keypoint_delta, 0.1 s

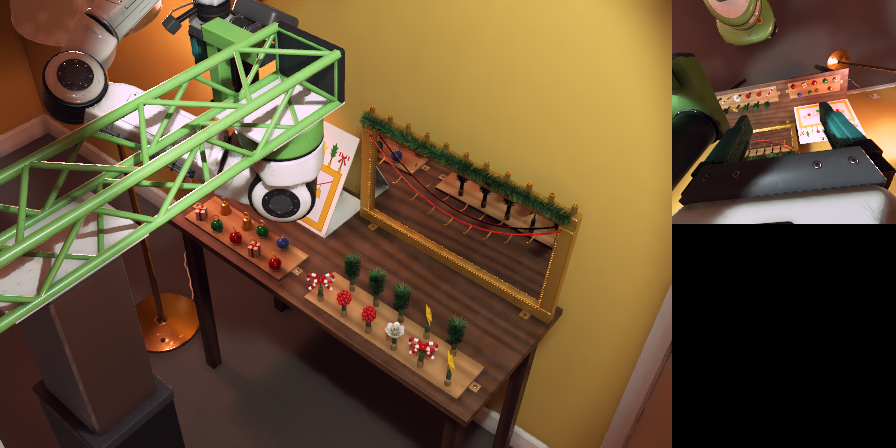R -228 832 1321, 0 100 0, -76 0 65, 94. Base. Camera 1545, 0 69 73, 100 0 0

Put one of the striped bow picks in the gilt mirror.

R503517504469500524532501475 B500500500
